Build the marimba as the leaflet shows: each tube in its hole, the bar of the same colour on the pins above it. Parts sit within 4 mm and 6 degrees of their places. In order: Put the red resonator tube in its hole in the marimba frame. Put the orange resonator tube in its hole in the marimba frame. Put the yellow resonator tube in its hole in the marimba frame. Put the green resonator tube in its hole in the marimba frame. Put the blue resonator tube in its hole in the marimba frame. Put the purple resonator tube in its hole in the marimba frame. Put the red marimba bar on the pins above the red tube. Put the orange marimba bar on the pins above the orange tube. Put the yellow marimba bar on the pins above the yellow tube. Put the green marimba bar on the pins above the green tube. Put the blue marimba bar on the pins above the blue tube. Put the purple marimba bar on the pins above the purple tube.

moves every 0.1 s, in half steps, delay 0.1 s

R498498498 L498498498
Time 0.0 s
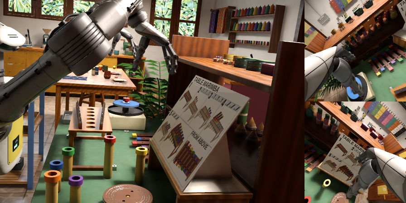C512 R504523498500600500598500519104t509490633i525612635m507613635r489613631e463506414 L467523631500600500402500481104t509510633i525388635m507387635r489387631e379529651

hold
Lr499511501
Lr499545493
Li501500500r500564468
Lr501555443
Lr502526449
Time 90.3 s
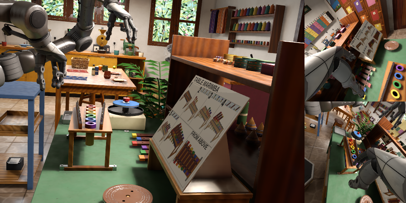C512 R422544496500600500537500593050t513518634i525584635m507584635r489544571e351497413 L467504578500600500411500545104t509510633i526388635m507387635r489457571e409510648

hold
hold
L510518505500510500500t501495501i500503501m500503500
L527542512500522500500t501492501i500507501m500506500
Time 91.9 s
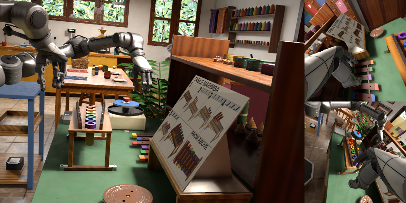C512 R422544497500600500537500593050t513518634i525584635m507584635r489544571e351497413 L494560591500600500443500582044t514477634i525417636m506418635r489456570e406522656

L539588519500520498500t500500501i500502500m500501500r500500501
L539592521500520498500t500496500i500503500m500502500r500500499
L539590521500522498500t499505501i500498501m500498501r500500501
L539590519500522498500i500499500
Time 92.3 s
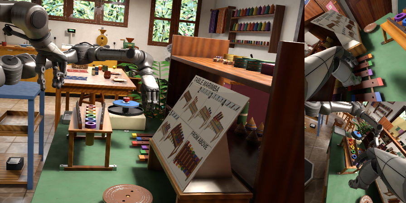C512 R422544497500600500537500593050t513518634i525584635m507584635r489544571e351497413 L503581596500600500457500590040t514477634i525421635m506420635r489456571e414530651

L539590517502520500500i500498500
L539590517502520500500t500501500e552556444
L531584514500520498500
L521574512500518498500
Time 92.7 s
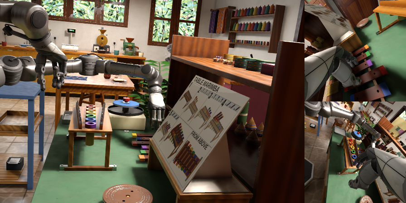C512 R422544497500600500537500593050t513518634i525584635m507584635r489544571e351497413 L512602600499600500473500596044t514479635i525420636m506419635r490456572e424542642

L508556505
L500536500502502498500
L498516500
L496506500
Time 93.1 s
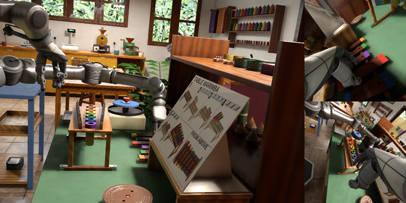C512 R423544497500600500537500593050t513518634i525584635m507584635r489544571e351497413 L516615601499600499481501598044t514479634i525419636m506419635r490456572e429551636

hold
hold
hold
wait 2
L494494498
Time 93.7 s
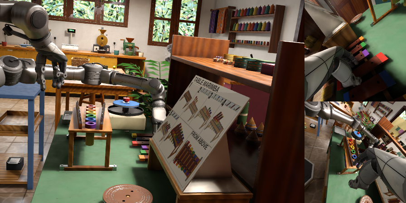C512 R422544497500600500537500593050t513518634i525584635m507584635r489544571e351497413 L516617601500600500481500598044t514479634i525419636m506419635r490456572e429551636

hold
hold
hold
L498510498t501497500i500503500m500502500
L500524498t501494500i500505500m500505500
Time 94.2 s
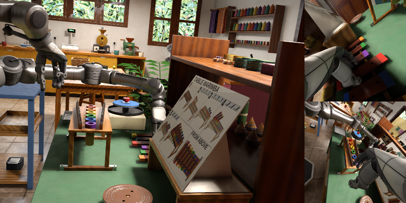C512 R422544497500600500537500593050t513518634i525584635m507584635r489544571e351497413 L515616601500600500481500598044t514479634i525419636m506419635r490456572e429551636

L500522498i500505500
L498512500t501495500i500505500m500505500
Lt500499500i500499500m500505500
Lt500496499i500502499m500502499
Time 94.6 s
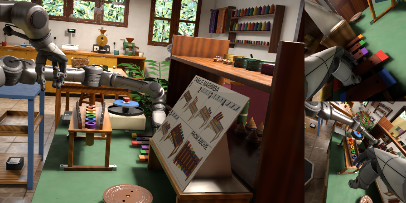C512 R423544497500600500537500593050t513518634i525584635m507584635r489544571e351497413 L516621601500600500481500598034t514474635i525424636m506424636r490456572e429554635

L496498500t501489497i500505498m500504498r500500497
Lt502482495i499509498m500506497
Lt501482495m500508497r500500497
Lt501484496r500500497
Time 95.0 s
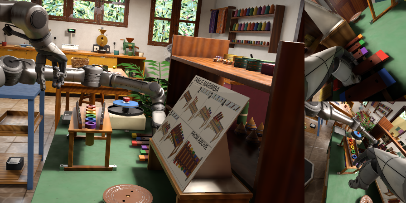C512 R422544497500600500537500593050t513518634i525584635m507584635r489544571e351497413 L516621601500600500481500598032t515472634i526425635m506424635r490456569e429554635

Lt501484496i499509498r500500497
Lt501484496r500500497
L496492498t501484496r500500497
L496484498t501484496r500499497
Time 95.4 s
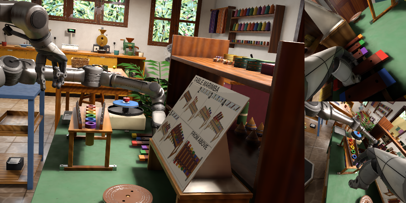C512 R422544497500600500537500593050t513518634i525584635m507584635r489544571e351497413 L516621601500600500481500598031t515472634i526425635m507425635r490456566e429554635

L498468500t501484496r500499497
L494452500t501484496r500499497
L480432499t501484496m500508498
L464414499t501484496r499499498e474448534
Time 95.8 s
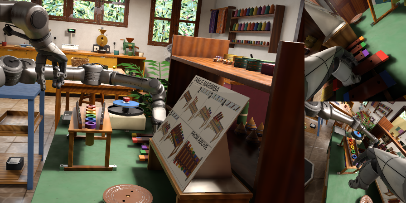C512 R423544497500600500537500593050t513518634i525584635m507584635r489544571e351497413 L516615601500600500481500598031t515472634i526425635m507425635r490455562e429551636

L448404500t501484496
L438402500500500500500t501484496r500498499
L436404499t501484496r500499500
L436404499t501484496
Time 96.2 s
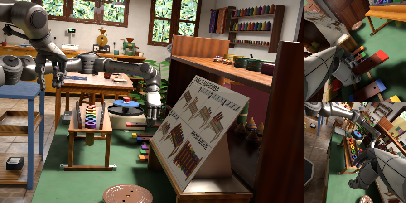C512 R422544497500600500537500593050t513518634i525584635m507584635r489544571e351497413 L506596601501600501480500598031t515472634i526425635m507425635r489454560e419538647

L434404497t501484496
L430406497t501484496
L420416498t501484496
L410428500t501484496
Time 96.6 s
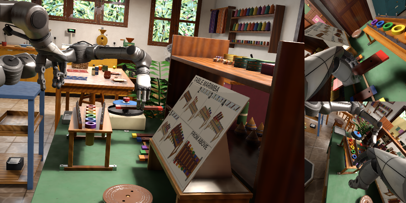C512 R422544497500600500537500593050t513518634i525584635m507584635r489544571e351497413 L492576601501600501480500598031t515472634i526425635m507425635r489453560e407526656

L400448501t501484496
L392466500t501484496
L388482500t501484496e412454524
L386492500t501484496
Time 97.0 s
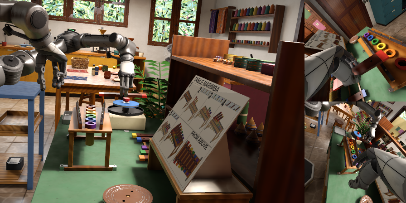C512 R422544497500600500537500593050t513518634i525584635m507584635r489544571e351497413 L471565601501600501480500598031t515472634i526425635m507425635r489453560e389514663

L386496498t501484496
L390500498t501484496
L406512499t501484496
L428526501t501484496
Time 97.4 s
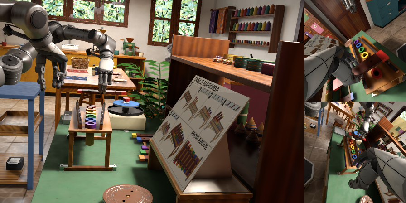C512 R422544497500600500537500593050t513518634i525584635m507584635r489544571e351497413 L446564601501600501480500598031t515472634i526425635m507425635r489453560e367504666

L460530499t501484496
L488528499t501484496
L498520500t501484496
L498510500t501484496
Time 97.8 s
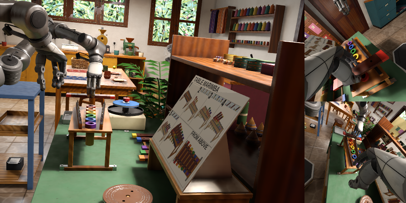C512 R422544497500600500537500593050t513518634i525584635m507584635r489544571e351497413 L437571601501600500481500598031t515472634i526425635m507425635r489453560e360502666

Lt501484496
Lt501484496
Lt501484496
Lt501484496
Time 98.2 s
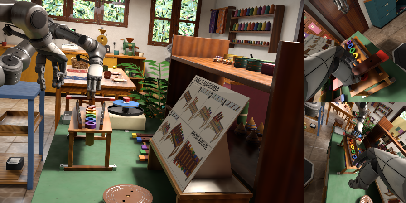C512 R422544497500600500537500593050t513518634i525584635m507584635r489544571e351497413 L437572601500600500481500598031t515472634i526425635m507425635r489453560e360502666

Lt501484496
Lt501484496
L496498498t501484496
L498500498t501484496
L498500500t501484496
Lt501484496
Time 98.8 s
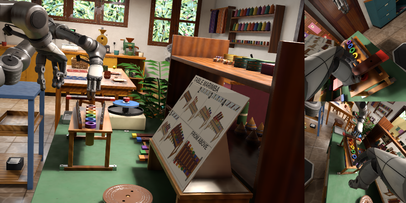C512 R422544497500600500537500593050t513518634i525584635m507584635r489544571e351497413 L437573601500600500481500598031t515472634i526425635m507425635r489453560e360502666

Lt501484496
Lt501484496
Lt501484496
L498500500500498500500t501484496
L498506502t501484496
L498510500t501484496
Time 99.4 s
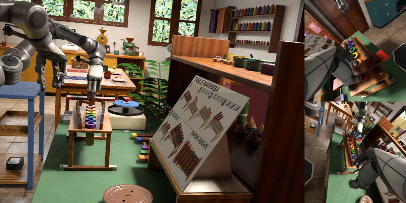C512 R422544497500600500537500593050t513518634i525584635m507584635r489544571e351497413 L437573602500600500480500598031t515472634i526425635m507425635r489453560e360502666

L498510498t501484496
L496508498t501484496
L496506500t501484496
Lt501484496
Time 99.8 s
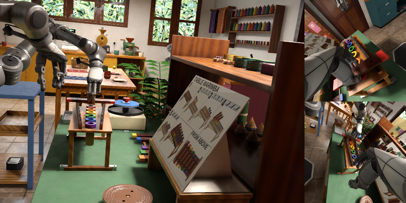C512 R422544497500600500537500593050t513518634i525584635m507584635r489544571e351497413 L437576602500600500480500598031t515472634i526425635m507425635r489453560e361502666

Lt501484496
Lt501484496
Lt501484496
L496502498t500492498i500504499m500504498
L496512498t500501500i500501500m500501500
L498514500i500499500m500499500
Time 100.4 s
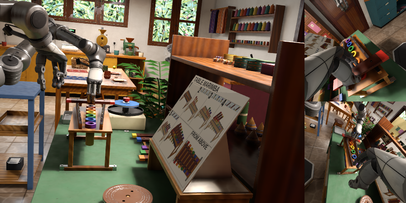C512 R422544497500600500537500593050t513518634i525584635m507584635r489544571e351497413 L437577602500600500480500598032t515473634i526425635m507424635r489453560e361502666

hold
L498496500t500500499i500498500m500499500
L496490500t500501500m500498500
L496478500t499505500i500495500m500495500
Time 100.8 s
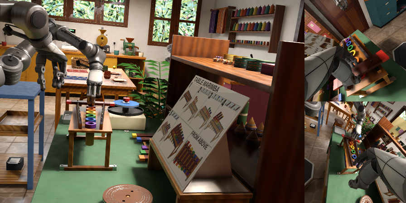C512 R422544497500600500537500593050t513518634i525584635m507584635r489544571e351497413 L437578602500600500480500598035t514475634i526423635m507423635r489453560e362502666

L498462498t499506500r500502505
L511456491r500503507
L532460478t500502500r500503507
L557474466r500501506
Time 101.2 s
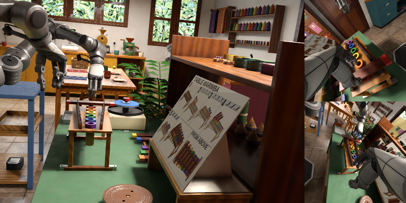C512 R422544497500600500537500593050t513518634i525584635m507584635r489544571e351497413 L439571600500600500480500598046t514480634i526419635m507418635r489456566e361502666

L577490455
L588504452r500500503
L588514452
L585524454
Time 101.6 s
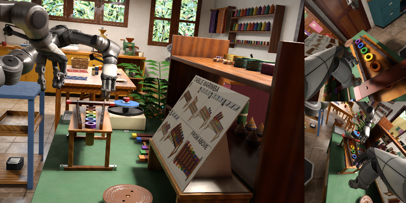C512 R423544497500600500537500593050t513518634i525584635m507584635r489544571e351497413 L457570591499600500480500598046t514480634i526419635m507418635r489457571e380509665

L583534458
L581542462
L581548464
L581550466
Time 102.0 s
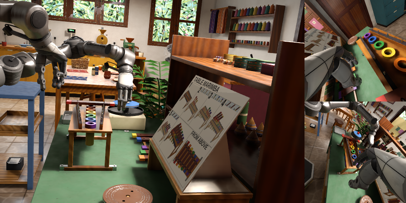C512 R422544497500600500537500593050t513518634i525584635m507584635r489544571e351497413 L476578582499600500480500598046t514480634i526419635m507418635r489457571e401522659

L579552465
L579552465500502496500e568552447
L579552465
L581550466
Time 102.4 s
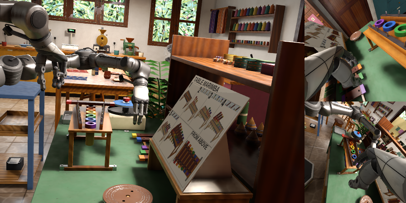C512 R422544497500600500537500593050t513518634i525584635m507584635r489544571e351497413 L494590575499600500481500598046t514480634i526419635m507418635r489457571e417535649

L580552468
L580552468
L581552466
L572552469
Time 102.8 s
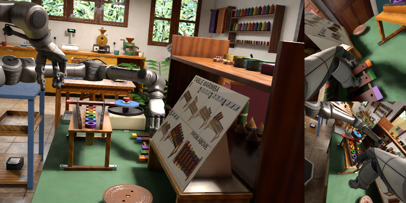C512 R422544497500600500537500593050t513518634i525584635m507584635r489544571e351497413 L513602567499600499481500598046t514480634i526419635m507418635r489457571e431546633

L556556476
L538550477e529526426
L518540473
L504526478
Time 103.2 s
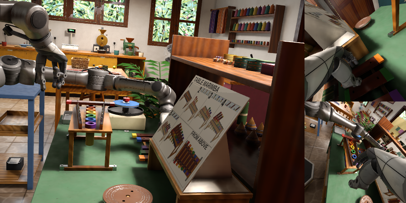C512 R423544497500600500537500593050t513518634i525584635m507584635r489544571e351497413 L524614561499600499481500598046t514480634i526419635m507418635r489457571e439554615

L499514490
hold
L496500500
L496498500
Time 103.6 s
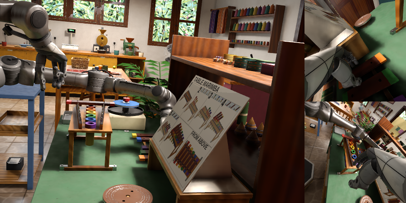C512 R422544497500600500537500593050t513518634i525584635m507584635r489544571e351497413 L524617559500600500481500598046t514480634i526419635m507418635r489457571e440556612

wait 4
L496496500
hold
hold
L494510500t500499500i500501500m500502500
L494522500t501496500i500505500m500505500
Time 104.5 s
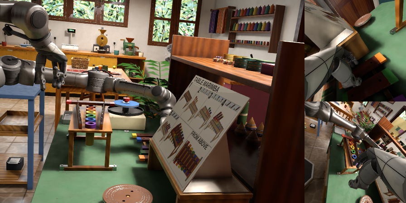C512 R422544497500600500537500593050t513518634i525584635m507584635r489544571e351497413 L524617559500600500481500598046t514480634i526419635m507418635r489457571e440556612

L496520500m500505500
L496518500i500504500m500505500
Li500504500m500502500
L496520500i500504501m500499500
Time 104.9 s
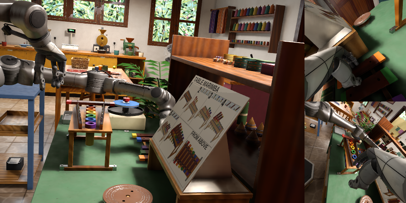C512 R422544497500600500537500593050t513518634i525584635m507584635r489544571e351497413 L524618560501600501481499598040t514479634i526423635m507423635r489457571e440558611

Lt501496501i500504500m500499500
L496514502t500498501i500505500
Lt501496500i500504500
Lt501495500
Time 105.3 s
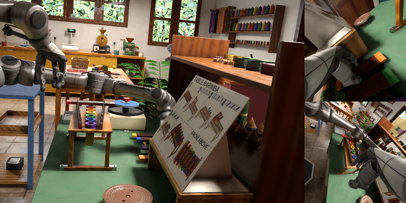C512 R422544497500600500537500593050t513518634i525584635m507584635r489544571e351497413 L524619559500600500481501598034t514475634i526428635m507423635r489457571e440558611

Lt501495500i500504500
Lt500499500
L496508506t500501500
L495500508i500505500
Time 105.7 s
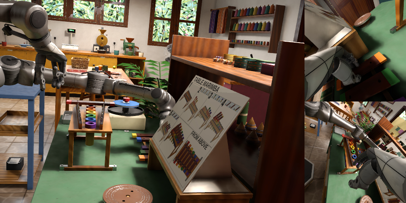C512 R422544497500600500537500593050t513518634i525584635m507584635r489544571e351497413 L524619559501600499481501598030t515472634i526429635m507423635r489457571e440558612

L493484518
L488462527i500506500
L474436522t500499500i500501500
L459420513t501492498i499502499m500504499r500500499e483458549
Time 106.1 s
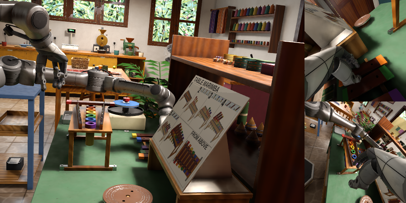C512 R423544497500600500537500593050t513518634i525584635m507584635r489544571e351497414 L523614563500600500480500598028t515473634i526434636m507423635r489457571e439556616

L443416512t500498500i500502500m500502500r501500500e476452558
L433418515t501496500i500505500m500505500e469450564
L429422515500500502500m500504500r500500501
L429418515t501496500i500505500m500505500
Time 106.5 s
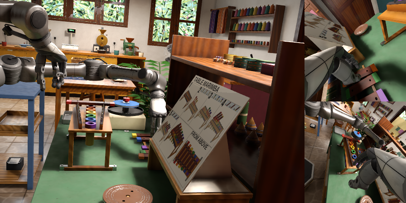C512 R422544497500600500537500593050t513518634i525584635m507584635r489544571e351497413 L510597566501600501481500598021t515469634i526438636m507427635r490457571e432545631

L429418515t501496500i500505500m500505500
L429420517t501496500i500505500m500505500
L429420517t501497500i500505500m500505500
L425424517t501496500m500505500
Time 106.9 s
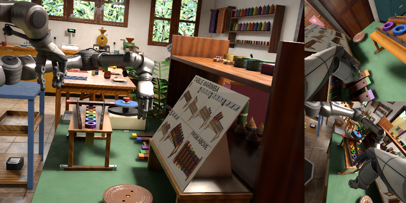C512 R422544497500600500537500593050t513518634i525584635m507584635r489544571e351497413 L495579570501600501481500598010t516464634i526443636m507433635r489457572e422535643

L418434520m500505500
L412444524t501496500m500505500
L406458529t501497501m500505500
L402472531t501496501m500505500
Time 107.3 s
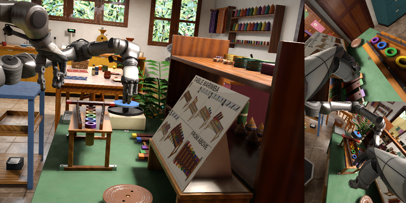C512 R422544497500600500537500593050t513518634i525584635m507584635r489544571e351497413 L477566575501600500481500598001t517460634i526446636m507439635r489457572e409525654

L399484533t501496500m500505500
L399494535i499501499m500502499
L399496535t501490497i498504498m499504498r500500498
L401500533t502485494i498507497m499506497r500500497e408460522
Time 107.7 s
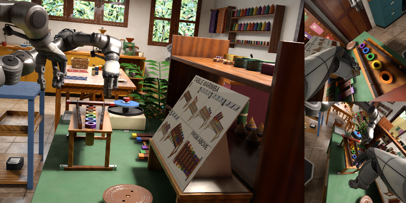C512 R422544497500600500537500593050t513518634i525584635m507584635r489544571e351497413 L456564582501600501480500598000t517456635i526445636m507444635r489457572e389514663

L418512528t501486495r500500497
L440524522t500497499i499503499m501500500r500500497
L467532512i499502499m500499500r500500497
L490530503t500499499r500500497
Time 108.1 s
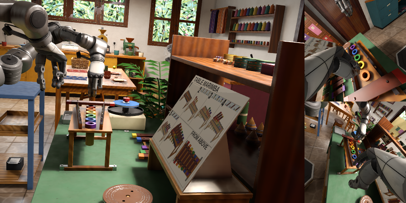C512 R422544497500600500537500593050t513518634i525584635m507584635r489544571e351497413 L440568588501600500480500598000t518454634i526445636m507446634r489457568e371506666

L498520500r500499498
L498510498
L496502500
hold
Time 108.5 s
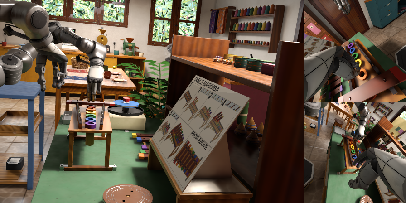C512 R423544497500600500537500593050t513518634i525584635m507584635r489544571e351497413 L440572588500600500481500598000t518455634i526445635m506445634r489456565e370506666

hold
hold
Lt500497499
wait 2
L498498498
hold
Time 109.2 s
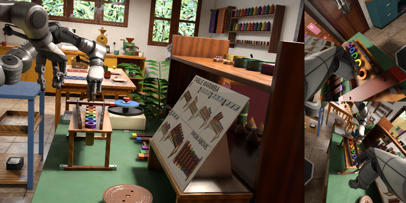C512 R422544497500600500537500593050t513518634i525584635m507584635r489544571e351497413 L440572588500600500481500598000t518455634i526445635m506445634r489456565e370506666

hold
hold
L521484487t500499500i499500500m500497501r500500501
L548472475t498509501i501491501m501488502r500500503
L571480463t497520501i501480501m500483501r500501505
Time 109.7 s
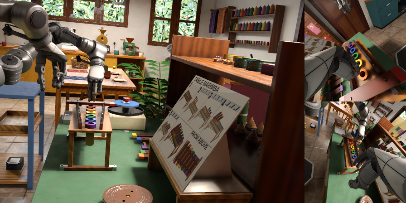C512 R422544497500600500537500593050t513518634i525584635m507584635r489544571e351497413 L442571587500600500481500598000t518455634i526445635m506445634r489456565e373507666

L585496456t496522500i500481500m500480500r500501505
L587510454m500485500
L585522456i499491499
L579536457
